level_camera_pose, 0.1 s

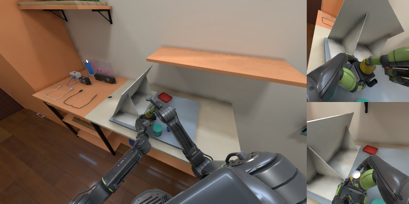R -26 484 449, -59 77 25, 40 0 92, 14, tips 15 26 125, 15 67 126, 6 43 74, -10 40 66, -21 39 60. L -36 552 435, 50 42 76, 83 -1 -55, 60, tips 15 -11 124, 24 -87 125, 6 -86 125, -10 -43 56, -22 -42 51. Base. Head -25 42. Camera 608, 0 67 74, 100 0 0
R493621362441577525540500592014t500500500i500500500m500500500r500500500l500500500 L491638359550542576583499445060t500500500i500500500m500500500r500500500l500500500 B500500500 E500500

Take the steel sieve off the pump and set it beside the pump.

R494621362441577525540500592000t500509497i501491497m500500497r500500497l500500497 L491638359550542575583499445046t505454486i498526497m499525494r500501500
